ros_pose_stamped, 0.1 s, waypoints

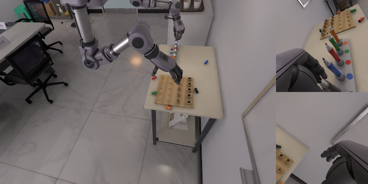R 379 -280 357, 0 0 -100, 100 0 0, 96, tips 15 -12 123, 26 105 124, 5 106 125, -16 106 122, -40 102 103. L 400 420 131, -2 1 -100, -52 86 2, 21, tips 15 -29 124, 22 -64 126, 5 -64 125, -11 -40 61, -27 -38 56. Base. Camera 414 -779 849, -22 60 -77, 97 23 -10
right_pose: {position: {x: 0.3794, y: -0.2800, z: 0.3569}, orientation: {x: -0.707, y: -0.707, z: 0.001, w: 0.000}}
right_gripper: {position: 0.0960}
right_thumb: {thumb_x: 0.0150, thumb_y: -0.0121, thumb_z: 0.1231}
right_index: {index_x: 0.0259, index_y: 0.1054, index_z: 0.1244}
right_middle: {middle_x: 0.0050, middle_y: 0.1063, middle_z: 0.1253}
right_ring: {ring_x: -0.0161, ring_y: 0.1062, ring_z: 0.1217}
right_little: {little_x: -0.0397, little_y: 0.1020, little_z: 0.1032}
left_pose: {position: {x: 0.3997, y: 0.4201, z: 0.1312}, orientation: {x: 0.268, y: -0.963, z: -0.009, w: 0.006}}
left_gripper: {position: 0.0206}
left_thumb: {thumb_x: 0.0152, thumb_y: -0.0287, thumb_z: 0.1242}
left_index: {index_x: 0.0220, index_y: -0.0642, index_z: 0.1258}
left_middle: {middle_x: 0.0050, middle_y: -0.0643, middle_z: 0.1255}
left_ring: {ring_x: -0.0114, ring_y: -0.0401, ring_z: 0.0612}
left_little: {little_x: -0.0272, little_y: -0.0381, little_z: 0.0558}
base: {forward: 0.0000, left: 0.0000, turn_left: 0.000}

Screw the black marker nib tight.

right_pose: {position: {x: 0.3797, y: -0.2802, z: 0.3568}, orientation: {x: -0.709, y: -0.705, z: 0.000, w: 0.001}}
left_pose: {position: {x: 0.3991, y: 0.4182, z: 0.1316}, orientation: {x: 0.500, y: -0.866, z: -0.001, w: 0.001}}
left_gripper: {position: 0.0194}
left_thumb: {thumb_x: 0.0152, thumb_y: -0.0296, thumb_z: 0.1243}
left_index: {index_x: 0.0223, index_y: -0.0645, index_z: 0.1259}
left_middle: {middle_x: 0.0050, middle_y: -0.0644, middle_z: 0.1250}
left_ring: {ring_x: -0.0115, ring_y: -0.0402, ring_z: 0.0648}
left_little: {little_x: -0.0273, little_y: -0.0376, little_z: 0.0591}
base: {forward: 0.0001, left: -0.0001, turn_left: 0.000}
